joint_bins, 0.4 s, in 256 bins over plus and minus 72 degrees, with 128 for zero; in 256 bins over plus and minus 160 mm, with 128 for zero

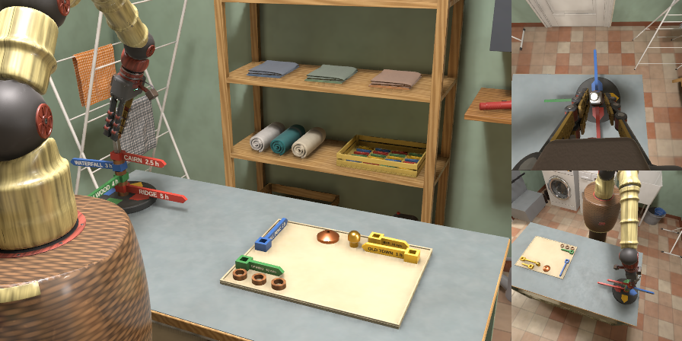R joints -4 44 25 58 32 48 -92, 796 161 1050, 10 40 -91, 97 -26 0, 32. Torso joints 402. Base. Camera -784 -540 1619, 90 17 -39, 17 -99 -4

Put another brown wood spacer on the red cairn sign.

128 132 130 126 132 124 123 56 128 128 128 128
